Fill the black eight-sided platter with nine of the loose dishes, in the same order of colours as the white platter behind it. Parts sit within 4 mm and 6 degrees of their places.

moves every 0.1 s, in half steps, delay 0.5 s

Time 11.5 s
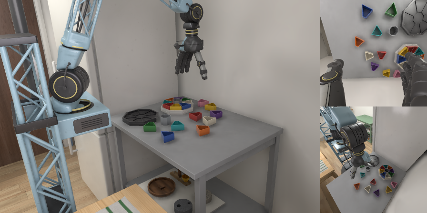C519 R536568566501600500450501586152t500408676i530590678m500590678r470590678e450443514

hold
R500496500
R500488500e500488500
R500476500e500474500
R500464500e503462500
R500454500e500456500
R500444500e494452499
R500444500e494452499
R500450500e497454500
R500456500e500456500
R500456500e500456500
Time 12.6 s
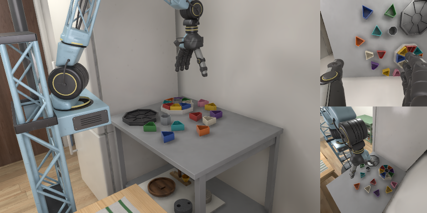C519 R536565566501600500450500586152t500408676i530590678m500590678r470590678e449439514

R500458500e502456499
R500458500e500456500
R500456500e500456500
R500454500e500456500
R500456500e500456500
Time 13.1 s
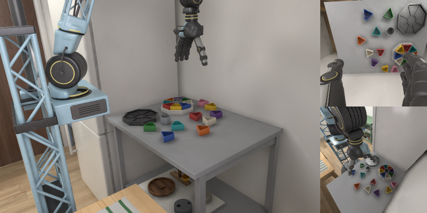C519 R536551566501600500450500586152t500408676i530590678m500590678r470590678e449427514

R500458500e500456500
R500458500e500456500
R500458500e500456500
R500456500e500456500
R500458500e500456500
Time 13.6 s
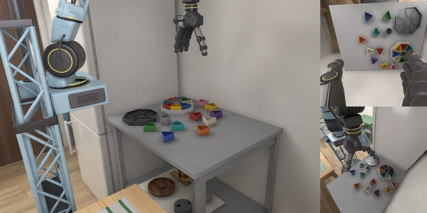C519 R536541566501600500450500586152t500408676i530590678m500590678r470590678e449416514

R500462500e503458500
R499474498e507464500
R500488500
hold
hold
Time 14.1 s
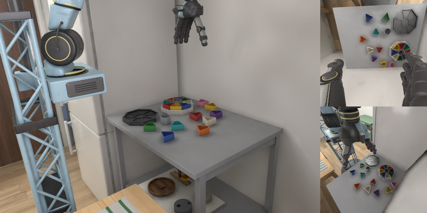C519 R536529566501600500450500586152t500408676i530590678m500590678r470590678e449405514

hold
hold
hold
hold
Re505500489
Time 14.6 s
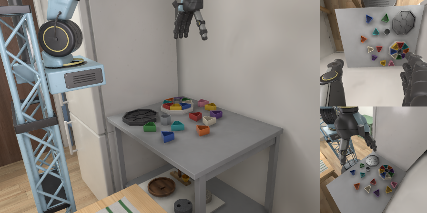C519 R536523566501600500450500586152t500408676i530590678m500590678r470590678e450398514

Re509502481
Re511504478
Re511504478
Re511504478
Re513504476
Re513506476
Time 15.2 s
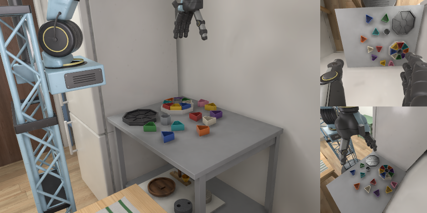C519 R536523567501600500449501586152t500408676i530590678m500590678r470590678e450398514

Re514506475
Re513508474
Re515508472
Re515508472
Re513506476
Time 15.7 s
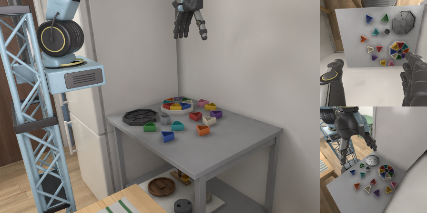C519 R536523566501600500450501586152t500408676i530590678m500590678r470590678e453399508

hold
hold
hold
R497504500t500502500i500498500m500498500r500498500
R496512501t500505500i500495500m500495500r500495500
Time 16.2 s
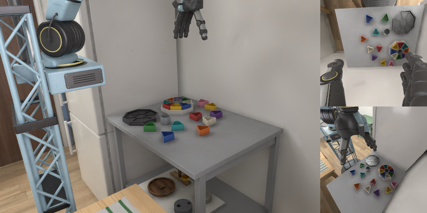C519 R536523566501600500450501586152t500408676i530590678m500590678r470590678e457401501

R490532502500498500500t500508500i500492500m500492500r500492500
R482552505t500510500i500490500m500490500r500490500
R474576508500498500500t500510500i500490500m500490500r500490500
R466590511500496500500t500509499i500489499m500489499r500489499
R460600513t500507499i500490499m500490499r500490499
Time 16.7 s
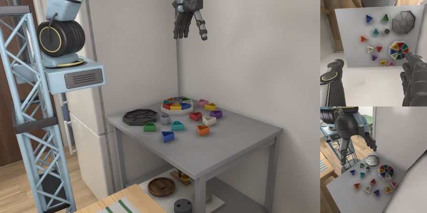C519 R536524566501600500450500586152t500408676i530590678m500590678r470590678e458401500

R460600513500496500500t500506499i500490499m500490499r500490499
R459600512500496500500t500506500i500490500m500490500r500490500e548528515
R459600512500496500500t500507500i500489500m500489500r500489500
R461602510502496499500t500508500i500488501m500488501r500488501
R460600513502496499500t500509500i500488500m500488500r500488500
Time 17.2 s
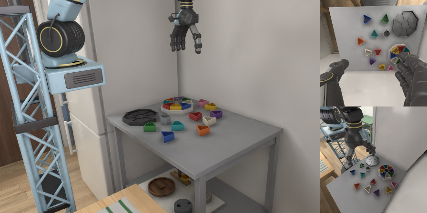C519 R531538568500600500448501585130t500421677i530575679m500575679r470575679e463404502

R460600513500496500500t500510500i500488500m500488500r500488500
R460600513500496500500t500510500i500488500m500488500r500488500
R460602513500496500500t500510500i500495500m500495500r500495500
R459600512502496499500t500510500i500495500m500495500r500495500
R459600512502496499500t500510500
